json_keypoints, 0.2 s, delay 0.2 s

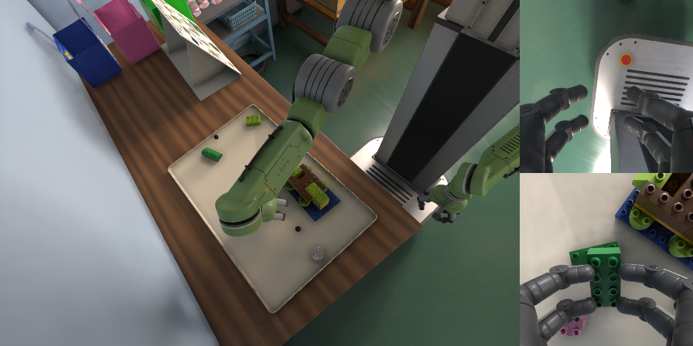R 563 -120 809, -30 -24 -92, -56 83 -3, 21, tips 19 -18 130, 18 19 131, -18 17 130, -18 -18 130. L 125 192 559, 0 0 -100, 11 -99 0, 40, tips 18 28 146, 18 -28 146, -18 -28 146, -18 28 146. Base. Camera 640 134 1516, -16 -43 -89, -76 62 -17
{"right": {"points": [598.3, -91.5, 919.7, 574.5, -137.3, 809.4, 551.2, -103.3, 808.0], "thumb": [18.7, -17.9, 129.9], "index": [18.4, 19.3, 130.6], "middle": [-18.4, 17.2, 129.8], "ring": [-18.4, -18.4, 130.1]}, "left": {"points": [125.2, 192.6, 679.2, 128.3, 162.7, 559.2, 121.8, 222.0, 559.1], "thumb": [18.4, 27.9, 146.2], "index": [18.4, -27.7, 146.4], "middle": [-18.4, -27.7, 146.4], "ring": [-18.4, 27.7, 146.4]}, "base": [0.0, 0.0, 0.000]}

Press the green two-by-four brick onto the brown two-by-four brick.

{"right": {"points": [550.3, -88.5, 964.3, 530.3, -121.0, 849.7, 519.5, -96.6, 847.8], "thumb": [18.7, -13.9, 128.0], "index": [18.4, 8.8, 125.1], "middle": [-18.4, 9.6, 126.3], "ring": [-18.4, -9.9, 125.6]}, "left": {"points": [125.0, 192.5, 679.2, 128.1, 162.4, 559.3, 121.5, 222.1, 559.1], "thumb": [18.4, 28.2, 146.2], "index": [18.4, -28.2, 146.4], "middle": [-18.4, -28.2, 146.4], "ring": [-18.4, 28.2, 146.4]}, "base": [0.1, -0.1, 0.000]}
